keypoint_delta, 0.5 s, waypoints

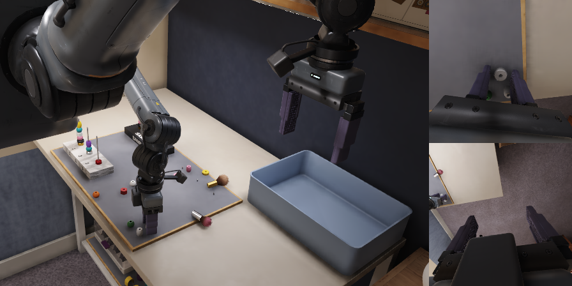R 176 306 573, 0 100 0, 63 0 -78, 94. L -119 769 887, -1 100 -1, 32 0 -95, 38. Base. Camera 792, 4 49 87, 100 -7 0

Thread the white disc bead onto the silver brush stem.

L500500500494500518506500482 B500500500
